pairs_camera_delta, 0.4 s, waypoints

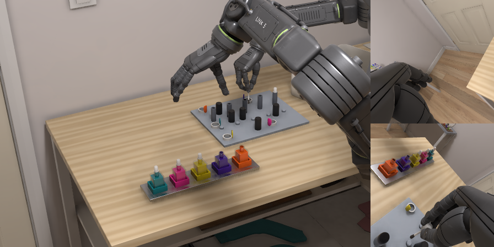R 189 -108 1845, 5 86 51, -82 33 -47, 3, tips 13 30 105, 20 45 106, 5 47 105, -8 35 50, -18 34 45. L 32 -64 1254, 4 86 50, 100 -4 -1, 81, tips 13 10 103, 18 -89 104, 3 -90 105, -11 -90 102, -24 -88 86. Base. Camera 993, -4 -86 -51

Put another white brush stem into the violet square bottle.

R: position x=-62 y=+77 z=-131 rotation rx=-0.4 ry=-0.2 rz=+0.2 grip=-3 thumb thumb_x=+1 thumb_y=+7 thumb_z=-2 index index_x=-1 index_y=-4 index_z=-2 middle middle_x=+0 middle_y=-3 middle_z=-2 ring ring_x=+0 ring_y=-1 ring_z=+1 little little_x=+0 little_y=+0 little_z=+0 | L: position x=+0 y=+0 z=+0
